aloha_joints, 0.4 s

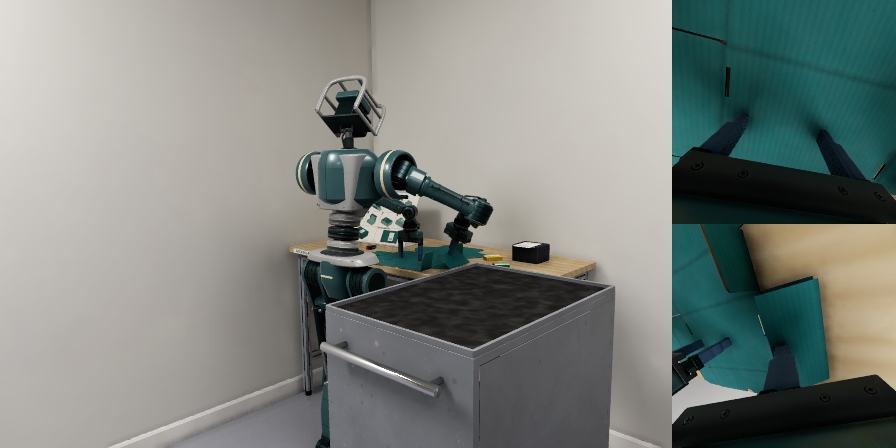R joints 48 48 -62 95 80 -73 39, 454 -183 62, 0 37 -93, -1 -93 -37, 0. L joints 77 14 -108 80 -100 67 -110, 456 32 15, 0 0 -100, 0 -100 0, 96. Torso joints 494. Base. Camera -1516 -1424 533, 71 69 -14, 70 -72 -3
[1.338, 0.238, -1.891, 1.391, -1.740, 1.169, -1.922, 0.87, 0.839, 0.833, -1.089, 1.663, 1.398, -1.275, 0.681, 0.00, 0.494, 0.000, 0.000, 0.000]

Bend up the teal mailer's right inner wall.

[1.422, 0.292, -1.855, 1.496, -1.693, 1.238, -1.901, 0.88, 0.899, 0.915, -1.060, 1.715, 1.484, -1.334, 0.671, 0.36, 0.494, 0.000, 0.000, -0.001]
